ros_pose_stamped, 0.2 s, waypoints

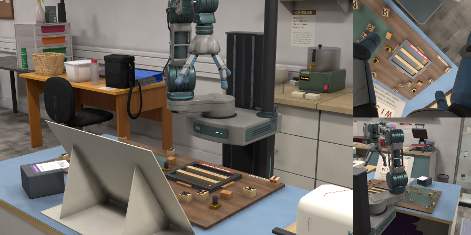R 367 177 317, 0 0 -100, 4 100 0, 154, tips 0 -86 158, 124 0 138, 0 87 158, -124 0 138. Base. Camera 1594 1189 585, -71 -66 -24, -68 73 -1
pose: {position: {x: 0.3672, y: 0.1770, z: 0.3174}, orientation: {x: -0.021, y: -1.000, z: 0.000, w: 0.002}}
gripper: {position: 0.1539}
thumb: {thumb_x: 0.0000, thumb_y: -0.0860, thumb_z: 0.1581}
index: {index_x: 0.1241, index_y: 0.0000, index_z: 0.1380}
middle: {middle_x: 0.0000, middle_y: 0.0869, middle_z: 0.1582}
ring: {ring_x: -0.1241, ring_y: 0.0000, ring_z: 0.1380}
base: {forward: 0.0000, left: 0.0000, turn_left: 0.000}

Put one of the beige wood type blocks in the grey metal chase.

pose: {position: {x: 0.3760, y: 0.1891, z: 0.2992}, orientation: {x: -0.152, y: -0.988, z: -0.001, w: 0.002}}
gripper: {position: 0.1370}
thumb: {thumb_x: 0.0000, thumb_y: -0.0756, thumb_z: 0.1570}
index: {index_x: 0.1244, index_y: 0.0000, index_z: 0.1384}
middle: {middle_x: 0.0000, middle_y: 0.0767, middle_z: 0.1571}
ring: {ring_x: -0.1244, ring_y: 0.0000, ring_z: 0.1384}
